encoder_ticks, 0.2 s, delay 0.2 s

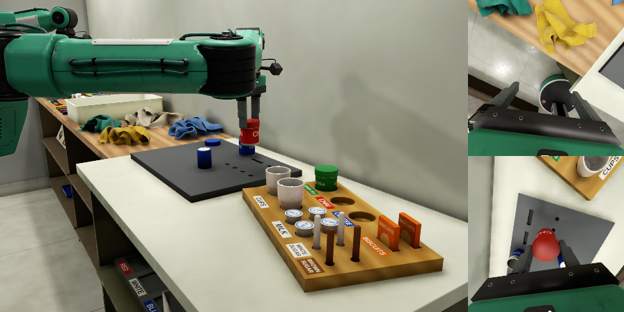R joints 87 59 -82 92 -92 96 -62, 619 -395 155, 0 0 -100, -100 -10 0, 54. L joints 106 58 -92 113 102 -97 56, 517 287 241, 0 0 -100, 0 -100 0, 110. Torso joints 578. Base. Camera -272 -1045 378, 75 60 -28, 62 -79 -2
3037,2714,1120,3097,1004,3136,1341,54,3255,2710,999,3335,3212,943,2680,110,578,0,0,2048

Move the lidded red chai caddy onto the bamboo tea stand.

3025,2818,1134,3070,1001,3136,1211,44,3255,2709,999,3335,3212,943,2680,110,578,0,0,2048
